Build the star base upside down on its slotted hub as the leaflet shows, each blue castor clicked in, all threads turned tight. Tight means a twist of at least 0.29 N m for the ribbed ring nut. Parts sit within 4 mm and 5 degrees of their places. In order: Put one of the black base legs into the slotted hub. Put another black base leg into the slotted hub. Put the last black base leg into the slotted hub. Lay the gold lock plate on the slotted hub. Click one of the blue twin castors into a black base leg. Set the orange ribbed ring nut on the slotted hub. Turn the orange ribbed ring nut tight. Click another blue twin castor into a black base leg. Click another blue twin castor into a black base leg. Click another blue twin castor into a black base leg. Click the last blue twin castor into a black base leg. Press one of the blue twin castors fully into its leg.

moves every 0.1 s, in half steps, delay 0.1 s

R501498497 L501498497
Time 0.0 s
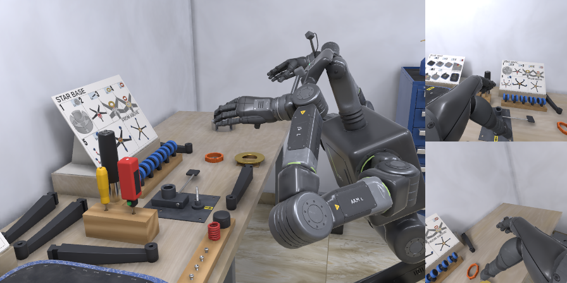C519 R559568652417553482477498597096t515488623i521606624m504606625r487607622l472604602e646609651 L514573519463561570591539514096t515512623i521394624m504394625r487393622l472396602e538599426

E507510
E522534
E539561
E549576
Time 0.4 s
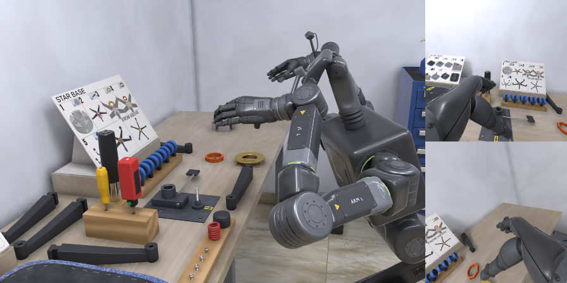C519 R559568652418553482477498597096t515488623i521606624m504606625r487607622l472604602e646609651 L514573519463562569591539514096t515512623i521394624m504394625r487393622l472396602e538599426

E545568
E529544
hold
hold
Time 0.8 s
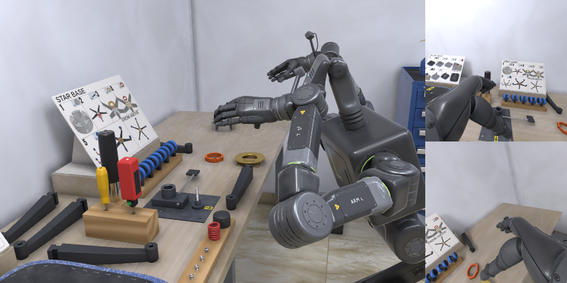C519 R559568652418553482477498597096t515488623i521606624m504606625r487607622l472604602e646609651 L514573519463562569591539514096t515512623i521394624m504394625r487393622l472396602e538599426

hold
hold
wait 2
L502478498t500497501i500503501m500504500r500504500l500503502
L502458498t500491501i500509501m500509500r500510500l500507504
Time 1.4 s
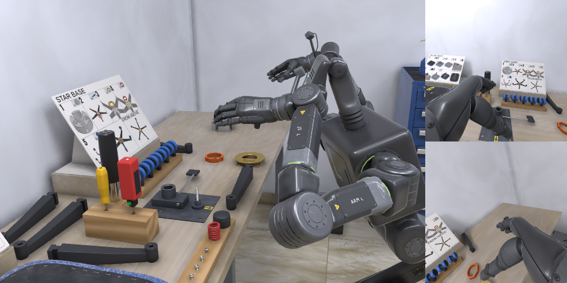C519 R559568652418553482477498597096t515488623i521606624m504606625r487607622l472604602e646609651 L514573519463562569591539514096t515512623i521394624m504394625r487393622l472396602e538599426

L504448498t500488501i500511501m500512500r500512500l500509504
L504452498t500488500i500512500m500512500r500512500l501509504
L502462498t500489500i500511500m500512500r500512500l501508503
L502472498t500488500i500511500m500512500r500512500l500509502
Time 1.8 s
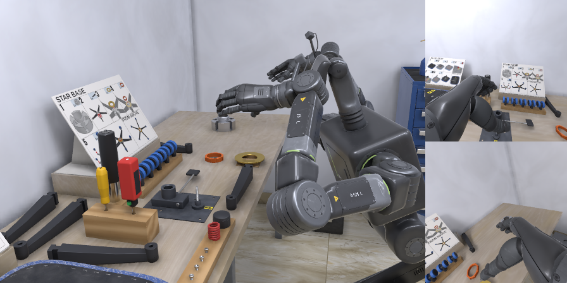C519 R559568652417553482477498597096t515488623i521606624m504606625r487607622l472604602e646609651 L514564518463562569591539514079t515500624i521406626m504406625r488406622l472405607e538593429

L502484498t500488500i500511500m500512500r500511500l500509501
Lt500487500i500505500m500502500r500504500
Lt499500500i500501500m500501500r500501500l500502500
Lt500499500i500502500m500502500r500502500l500503500
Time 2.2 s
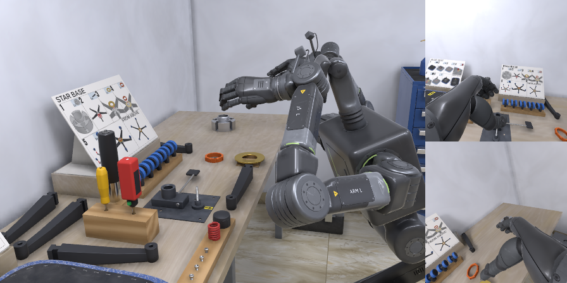C519 R559568652418553482477498597096t515488623i521606624m504606625r487607622l472604602e646609651 L514560519463562569591539514052t515486624i521419626m504419625r488419622l473416609e537590430

Lt501483497i500512499m500508499
Lt500499500i500502500m500502500
Lt500503500m500501500
L504498496m500498500
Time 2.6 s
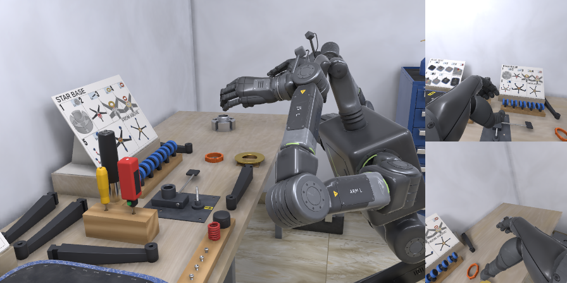C519 R559568652418553482477498597096t515488623i521606624m504606625r487607622l472604602e646609651 L514560519463562569591539514036t515476623i521426625m504423625r488420622l473419609e537590430

hold
hold
hold
R504492498e510492495 L504490498
R508476499500500502500e527474487 L508474499500500502500e501488510
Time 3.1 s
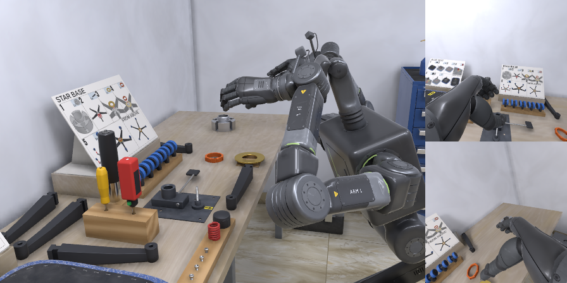C519 R559568652418553482477498597096t515488623i521606624m504606625r487607622l472604602e646609651 L514560518463562569591539514049t515485624i521421626m504421625r488421622l473419609e538590429

R512458499e541450486 L512454499e504478518
R512446499500500502500e543432488 L512442499500500502500e510470519
R506440497e539420492 L506440497e512464517
R500448498e532426495 L500450498e512470515
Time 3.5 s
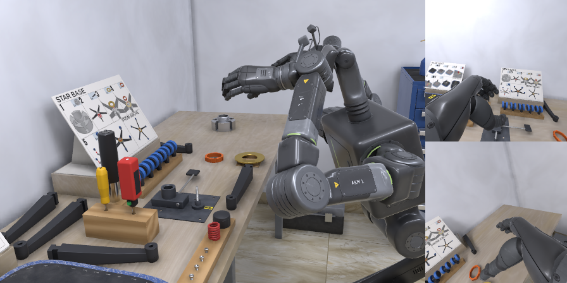C519 R561561652417552482477497597096t515488623i521606624m504606625r487607622l472604602e652600648 L516551518462561570591540514049t515485624i521421626m504421625r488421622l473419609e539585432

R498458496e528436497 L496462496e513476511
R496458496e528436497 L496462496e515478511
R496462496e528432495 L494466497e515482511
R494474497500500498500e529440493 L494478497500500498500e513492511
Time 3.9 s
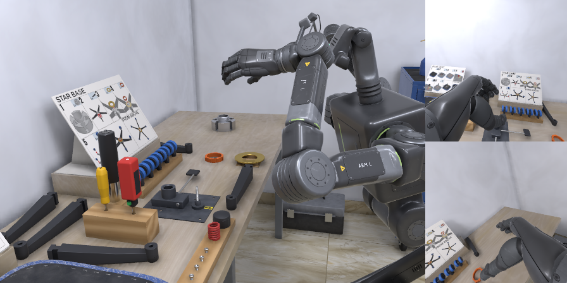C519 R560551652417552482477498597096t515488623i521606624m504606625r487607622l472604602e659584647 L516542518462561569591540514049t515485624i521421626m504421625r488421622l473419609e541579435

R494490499e521462490 L492496497e503506512
hold
R496500496
hold
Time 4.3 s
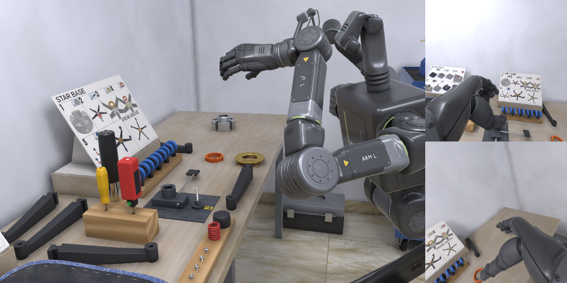C519 R560548652417553481477498597096t515488623i521606624m504606625r487607622l472604602e663576646 L515540518463562569591539514049t515485624i521421626m504421625r488421622l473419609e543580437

hold
hold
B501505498
B502512495
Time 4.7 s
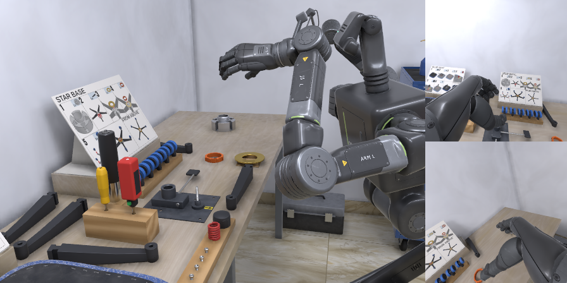C519 R559548652417553482477498597096t515488623i521606624m504606625r487607622l472604602e663576646 L514539518463562569591539514049t515485624i521421626m504421625r488421622l473419609e543579437

R499494492 L499500492502500500500 B503520492
B504528489
B505535486
B506542483
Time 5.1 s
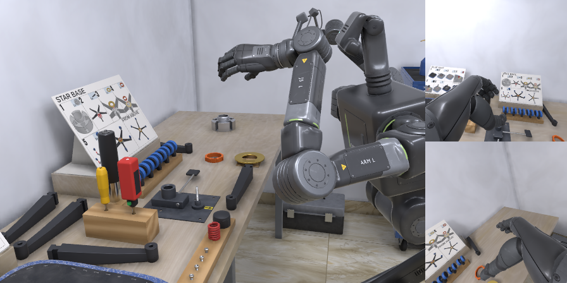C519 R561548645417553483479498598096t515488623i521606624m504606625r487607622l472604602e665576637 L514540513464561570591539512049t515485624i521421626m504421625r488421622l473419609e540580430

B507548480
B509553478
B509557477
B510562475
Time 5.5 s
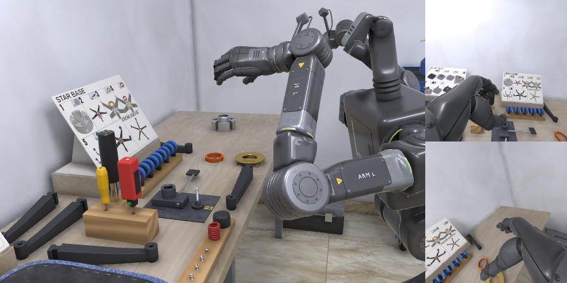C519 R567548628416553488485498599096t515488623i521606624m504606625r487607622l472604602e669576614 L511539499469561572592539507049t515485624i521421626m504421625r488421622l473419609e532580415

B511566473
B511567472
B511570471
B511570471
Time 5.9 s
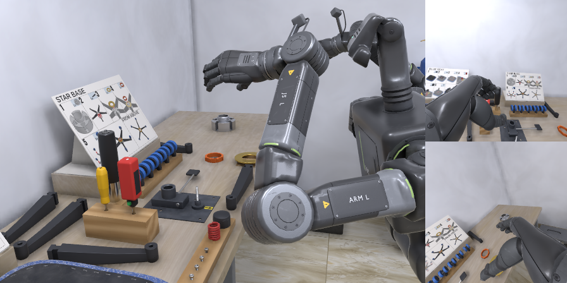C519 R572548604415553495493498600096t515488623i521606624m504606625r487607622l472604602e673576582 L506539480475561575592539499049t515485624i521421626m504421625r488421622l473419609e520579395

B511569472
B511567473
B511566473
B511563474
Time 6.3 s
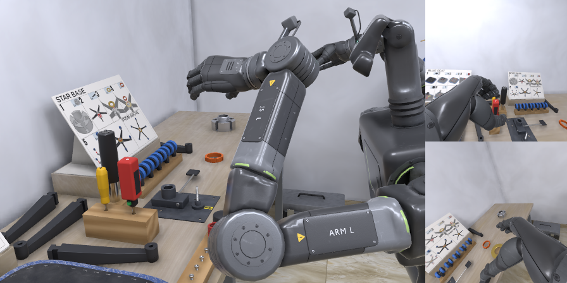C519 R575548578415553502502498600096t515488623i521606624m504606625r487607622l472604602e674576547 L499539460481561577592539491049t515485624i521421626m504421625r488421622l473419609e506579375

B510559476
B509555477
B507548480
B506542483
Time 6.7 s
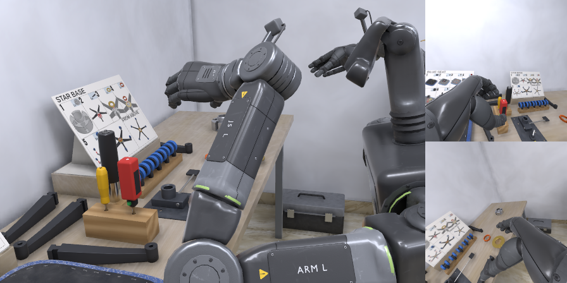C519 R576548555416553509509498600096t515488623i521606624m504606625r487607622l472604602e672576517 L490540443487561578591539484049t515485624i521421626m504421625r488421622l473419609e491579358

B506536485
B505528488
B503522491
B501514495
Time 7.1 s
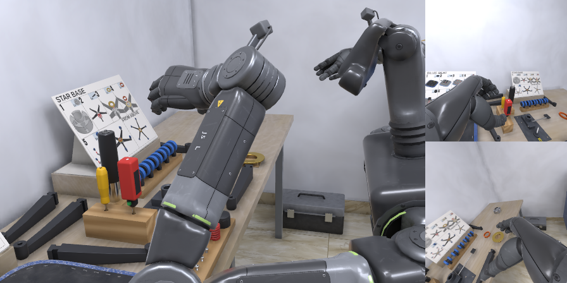C519 R575547542416553513514498599096t515488623i521606624m504606625r487607622l472604602e670576499 L485540433491561579590539480049t515485624i521421626m504421625r488421622l473419609e482579348

hold
hold
hold
hold
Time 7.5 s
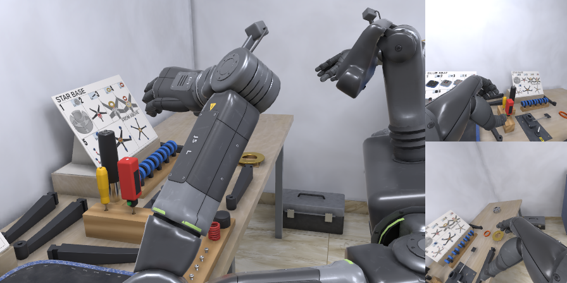C519 R575548539416553514515498599096t515488623i521606624m504606625r487607622l472604602e670576495 L484539431491561579590539479049t515485624i521421626m504421625r488421622l473419609e480579346

hold
hold
hold
hold
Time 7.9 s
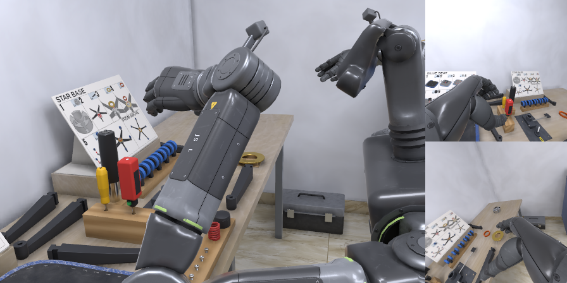C519 R575548539416553514515498599096t515488623i521606624m504606625r487607622l472604602e670576495 L484540432491561578590539479049t515485624i521421626m504421625r488421622l473419609e480579346

R499498498
R497498499
R491500500501498497500
R481504503502494495500e489498522
